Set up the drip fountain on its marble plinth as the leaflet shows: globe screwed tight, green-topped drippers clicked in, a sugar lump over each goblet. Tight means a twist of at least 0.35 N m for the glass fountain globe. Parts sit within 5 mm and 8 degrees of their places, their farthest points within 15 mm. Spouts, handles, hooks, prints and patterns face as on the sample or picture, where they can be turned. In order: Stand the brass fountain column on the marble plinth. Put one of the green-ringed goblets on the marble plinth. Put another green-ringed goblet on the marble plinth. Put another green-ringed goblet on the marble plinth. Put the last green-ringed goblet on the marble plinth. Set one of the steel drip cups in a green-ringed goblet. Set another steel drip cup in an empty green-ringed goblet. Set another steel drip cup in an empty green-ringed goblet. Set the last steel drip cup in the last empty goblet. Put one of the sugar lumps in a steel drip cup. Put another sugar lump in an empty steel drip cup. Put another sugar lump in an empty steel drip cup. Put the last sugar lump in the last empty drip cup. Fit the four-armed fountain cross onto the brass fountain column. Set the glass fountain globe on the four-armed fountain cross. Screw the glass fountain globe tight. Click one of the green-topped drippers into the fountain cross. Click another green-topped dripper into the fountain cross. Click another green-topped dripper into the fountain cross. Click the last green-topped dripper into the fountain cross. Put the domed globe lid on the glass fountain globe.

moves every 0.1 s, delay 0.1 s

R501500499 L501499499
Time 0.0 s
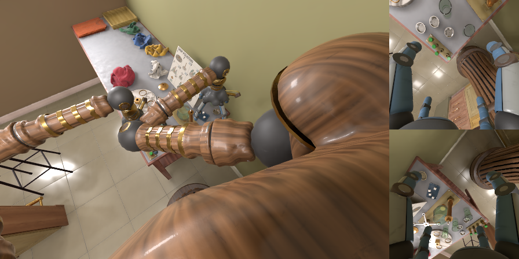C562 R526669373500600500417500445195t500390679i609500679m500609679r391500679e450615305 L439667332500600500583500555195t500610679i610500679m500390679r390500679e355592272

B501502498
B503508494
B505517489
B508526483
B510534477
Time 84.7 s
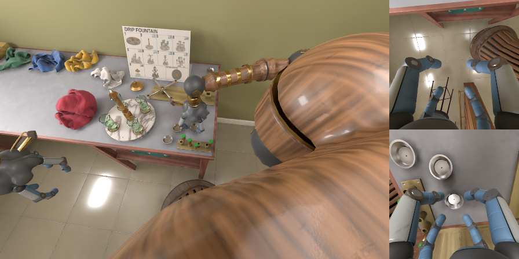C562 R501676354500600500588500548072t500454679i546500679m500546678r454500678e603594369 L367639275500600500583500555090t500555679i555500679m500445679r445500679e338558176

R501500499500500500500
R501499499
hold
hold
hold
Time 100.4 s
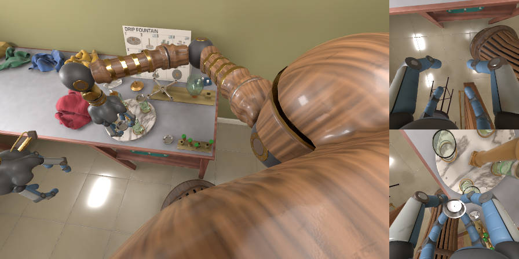C562 R411645336501600500599499512051t500466679i535500679m500537679r464500679e504587380 L368639275500600500583500555090t500555679i555500679m500445679r445500679e339558176

R453489518
R456495525
R461502530
R471513529
R482522525
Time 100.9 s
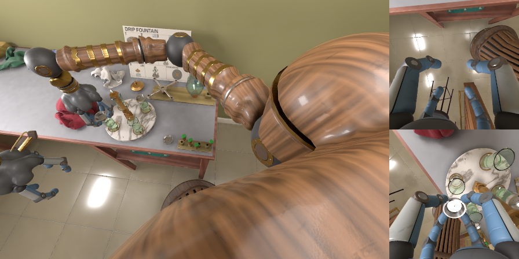C562 R388645348501600500599499512051t500466679i535500679m500537679r464500679e489581373 L368639275500600500583500555090t500555679i555500679m500445679r445500679e339558176

R493524516e495514494
R500519507
R502510503
hold
R502500500
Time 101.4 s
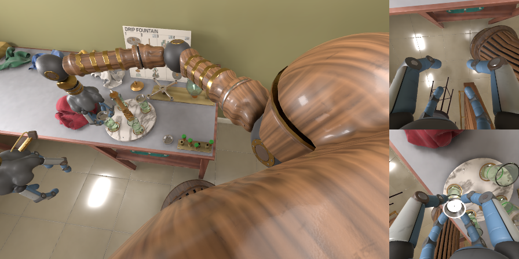C562 R385653353500600500599500512051t500466679i535500679m500537679r464500679e488586372 L368639275500600500583500555090t500555679i555500679m500445679r445500679e339558175

Ri489499496r513501495
hold
hold
R502499500
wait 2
R501502499
R500506499500500499500
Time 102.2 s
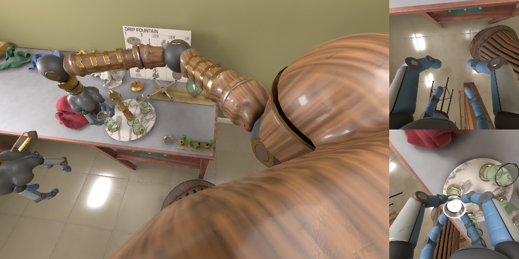C562 R385653353500600500599500512051t500466679i535500679m500537679r464500679e488586372 L368639275500600500583500555090t500555679i555500679m500445679r445500679e339558175

R500507500
R501506500
R502506500
R502505500
R502502500
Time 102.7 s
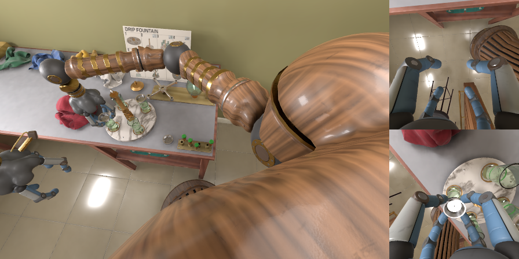C562 R385657353501600500599499512051t500466679i535500679m500537679r464500679e488587371 L368640275500600500583500555090t500555679i555500679m500445679r445500679e339558176

hold
hold
Rt500507497i491499497m499490496r510501496
Rt500502499i497500499m500496499r503500499
Rt500499500i501500500m500501500r499500500
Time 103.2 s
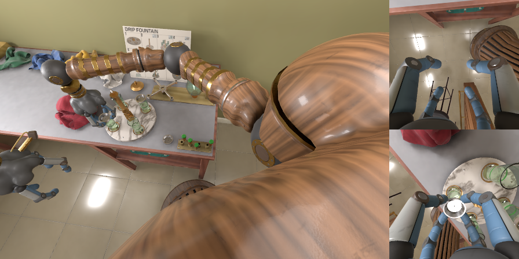C562 R385658353501600500599499512052t500465679i536500679m500537679r464500679e488587371 L368640275500600500583500555090t500555679i555500679m500445679r445500679e339558176

Rt500499500i501500500m500501500r499500500
Rt500498500i502500500m500502500r498500500
Rt500498500i502500500m500502500r498500500
Rt500493500i506500500m500506500r494500500
Rt500491500i510500500m500508500r492500500
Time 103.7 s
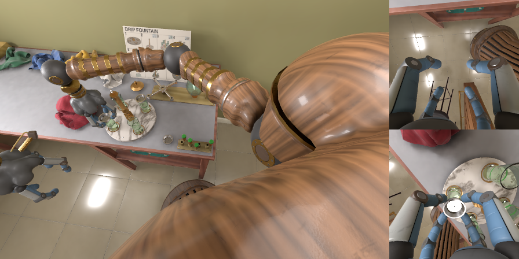C562 R385658353501600500599499512059t500461679i539500679m500540679r461500679e488588371 L368640275500600500583500555090t500555679i555500679m500445679r445500679e339558176

Ri507500500m500506500
hold
R501497500
R501490500
R502481499
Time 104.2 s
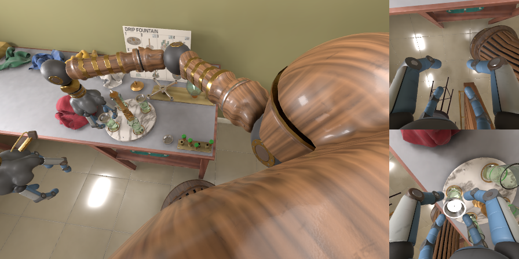C562 R385656353501600500599499512072t500454679i546500679m500546680r454500679e488587371 L368639275500600500583500555090t500555679i555500679m500445679r445500679e339558175

R506476494500498500500
R511476488500497500500
R521481478500496500500
R531487470500494500500
R538494468500493500500e519507509
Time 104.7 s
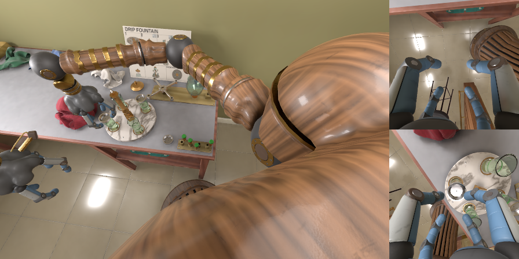C562 R393646344500600501598500518073t500454679i546500679m500546680r454500679e493583375 L368640275500600500583500555090t500555679i555500679m500445679r445500679e339558176

R541499470499493500500e520511508
R543503474499493499500e523513508
R545505477499493499500e524511508
R547507481499492499500e528510509
R548508485499492499500e530512508
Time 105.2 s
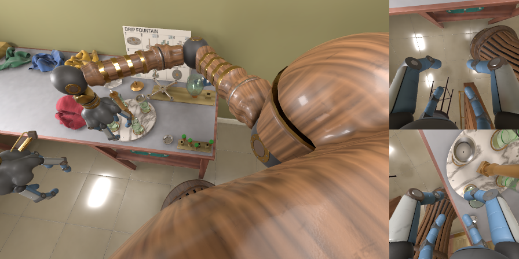C562 R416647330499600501595501532073t500454679i546500679m500546680r454500679e507588380 L368639275500600500583500555090t500555679i555500679m500445679r445500679e339558175

R549510489499492499500e533511508
R549512493499492499500e536509508
R549514498499492499500e540510507
R548516502499493499500e543511505
R547518506499493499500e547510504
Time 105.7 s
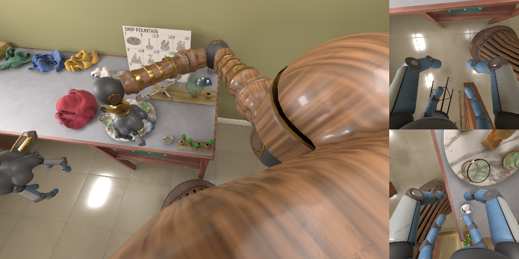C562 R442654328499600500589501546073t500454679i546500679m500546680r454500679e529594385 L368639275500600500583500555090t500555679i555500679m500445679r445500679e339558175

R545520509500492499500e547508502
R542525511500493499500
R537529512500494499500
R528531511500494500500
R519531508500495500500
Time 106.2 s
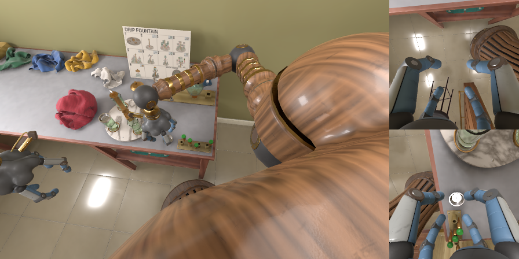C562 R462669333499600500582501557073t500454679i546500679m500546680r454500679e554599384 L367640275500600500583500555090t500555679i555500679m500445679r445500679e338558175

R510525504500497500500
R504517502500498500500
R502508500
R501502500e500504499
hold
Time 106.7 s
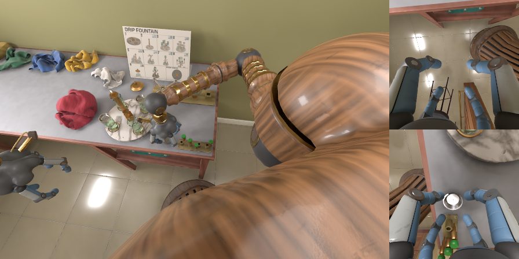C562 R465677335500600500580501560073t500454679i546500679m500546680r454500679e558601383 L367640275500600500583500555090t500555679i555500679m500445679r445500679e339558175

hold
hold
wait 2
R500504498
R499510497
R499512498
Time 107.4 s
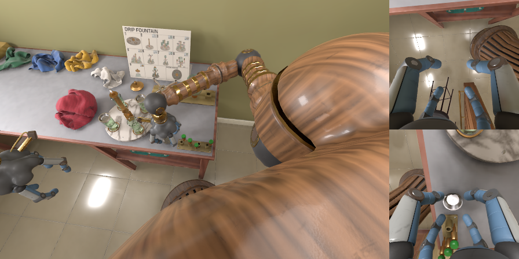C562 R465679334500600500580500560073t500454679i546500679m500546680r454500679e557603382 L367639275500600500583500555090t500555679i555500679m500445679r445500679e338558175

R500511499500500500500
R501510499
R501508499
R501504500
hold
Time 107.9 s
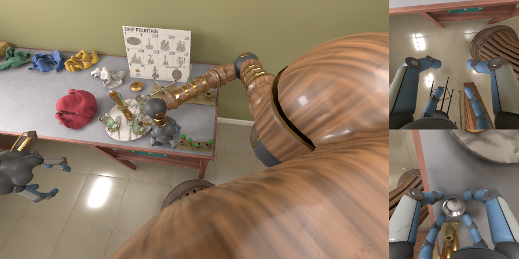C562 R464684334500600500580500560073t500454679i546500679m500546680r454500679e556605381 L367639275500600500583500555090t500555679i555500679m500445679r445500679e338558175

hold
hold
Rt500506500i495500500m500493500r506500500
hold
Rt500506500i495500500r506500500
Rt500506499i495500499m500493499r507500499
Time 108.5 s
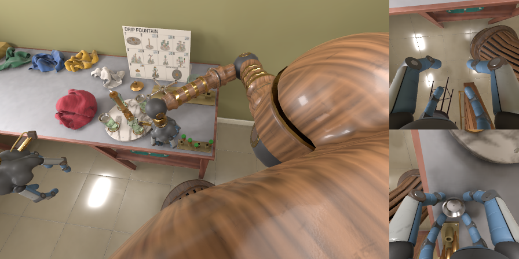C562 R464684334500600500580500560061t500460679i541500679m500540680r459500679e557605381 L367639275500600500583500555090t500555679i555500679m500445679r445500679e338558175

Rt500506500i495500500m500493500r506500500
Rt500506500i495500500m500494500r506500500
Rt500502500i496500500m500498500r505500500
R501499500t500500499i495500500m500500499r501500499
R501493500t500503498i498500499m500495498r504500498
R501483500500499500500t500507498i494500498m500490497r508500497
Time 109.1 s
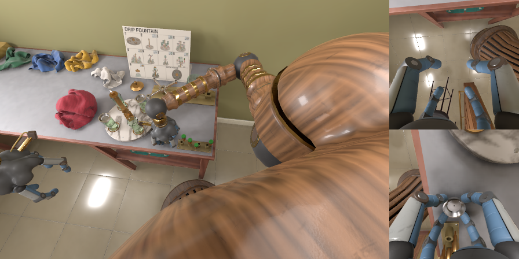C562 R464684334500600500580500560053t500464679i536500679m500537680r464500680e556604382 L367639275500600500583500555090t500555679i555500679m500445679r445500679e338558175

R498470500500496500500t500510497i490500496m500486495r513500496e494486506
R494461502500492500500t500511496i488500495m500485494r514500495e488481507
R486457505500490500500
R477457507500489500500
R469461510500488500500
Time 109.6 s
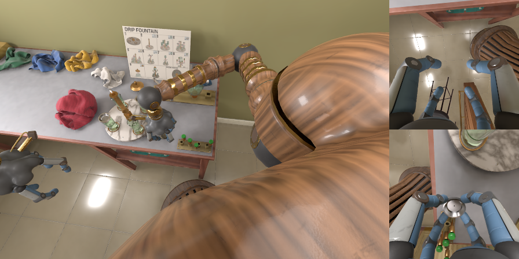C562 R459665336500600500572500569050t500465679i535500679m500535679r466500679e549592386 L367639275500600500583500555090t500555679i555500679m500445679r445500679e338558175

R464467512500487500500
R460472513500488500500e464480503
R458476514500488500500e462484500
R457481515501488500500e462487498
R458487515501489501500e464489496
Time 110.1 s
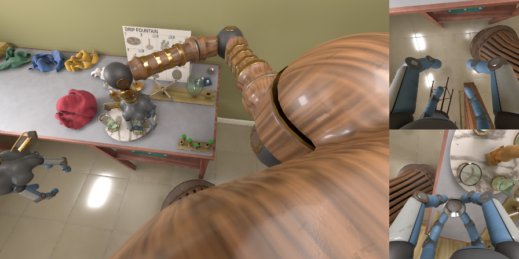C562 R437649343501600500553500585050t500466679i535500679m500535679r466500679e529581388 L368640275500600500583500555090t500555679i555500679m500445679r445500679e339558175

R464498512500491501500
R473508509500493501500
R486514506501495501500
R496515502501497501500
R501509500
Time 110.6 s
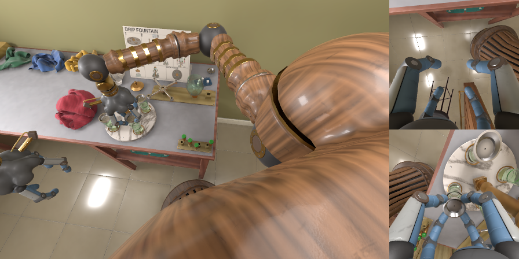C562 R422651348501600500541499591050t500466679i535500679m500535679r466500679e519581385 L368640275500600500583500555090t500555679i555500679m500445679r445500679e339558175

R502503500
R501500500500500501500
hold
hold
Rt500509496m498486494
hold
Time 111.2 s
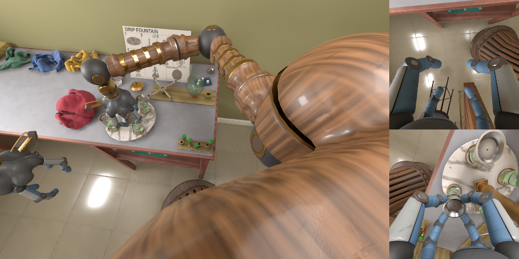C562 R422653348500600500540500592050t500466679i535500679m500535679r466500679e519581385 L368640275500600500583500555090t500555679i555500679m500445679r445500679e339558175

hold
R503502499
R503506499500500499500
R502507499
R501507499
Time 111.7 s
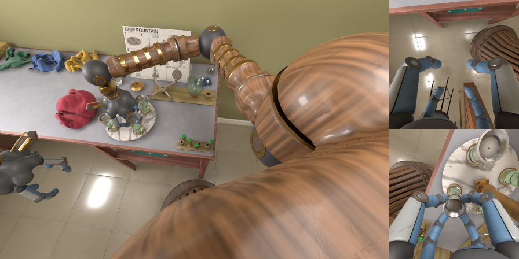C562 R422655348501600500540499592050t500465679i535500679m500535679r466500679e519582385 L368640275500600500583500555090t500555679i555500679m500445679r445500679e339558175

R501507499
R502506499
R502503500
hold
hold
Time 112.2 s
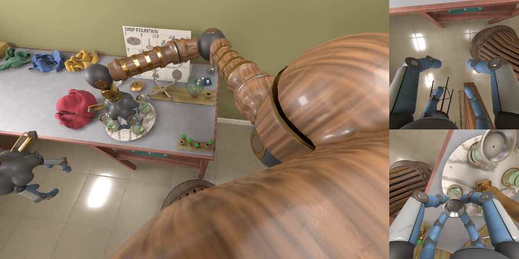C562 R422658348501600500540500592052t500464679i536500679m500536680r464500679e519584385 L368640275500600500583500555090t500555679i555500679m500445679r445500679e339558175

Rt500507498i491500497m500489496r510500496
Rt500502499i497500499m500496499r503500499
R502500500t500499500i501500500m500501500r499500500
Rt500499500i501500500m500501500r499500500
Rt500498500i502500500m500502500r498500500
Rt500498500i502500500m500502500r498500500
Rt500494500i506500500m500506500r493500500
Rt500491499i510500500m500509499r491500499
Ri508500500
Rt500496500i504500501
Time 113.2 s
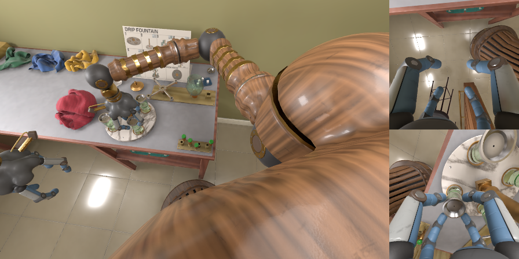C562 R422658348501600500540499592067t500456679i543500679m500543679r457500679e519584385 L368640275500600500583500555090t500555679i555500679m500445679r445500679e339558175

R501497499i501500500m500502500
R501489499
R503480500
R508469502
R515463505500501500500e511485505
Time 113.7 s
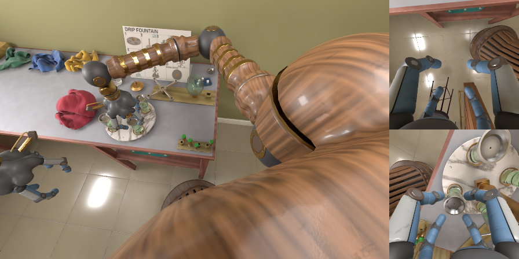C562 R423652348501600500540499592072t500454679i546500679m500546679r454500679e520579386 L368640275500600500583500555090t500555679i555500679m500445679r445500679e339558175

R527467512500502500500
R537474519500502500500
R543482524500502500500
R544489527
R542493530499502499500e546499502
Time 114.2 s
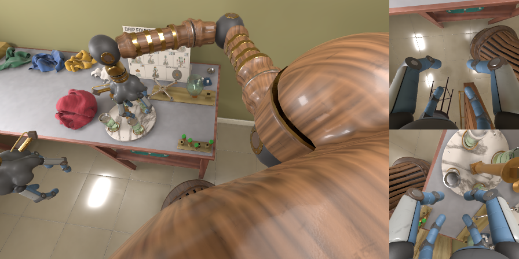C562 R440637357500600501543499590072t500454679i546500679m500546679r454500679e542573390 L368640275500600500583500555090t500555679i555500679m500445679r445500679e339558175

R541496532500502499500e544502499
R540498533500502500500
R539498534500502500500
R539499535500502499500
R538500536500502499500
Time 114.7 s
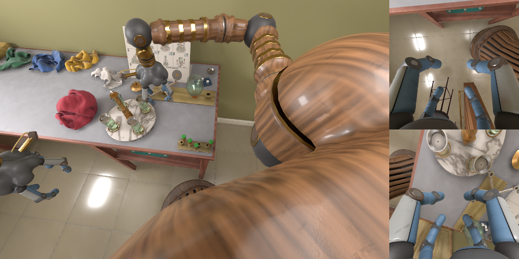C562 R461636376500600500546500589072t500454679i546500679m500546679r454500679e567573388 L367640275500600500583500555090t500555679i555500679m500445679r445500679e338559175

R537501537500503500500
R536502538501503500500e532502491
R535502538501502500500e527503491
R534502539500502500500e525501491
R533502539501502500500e520499492
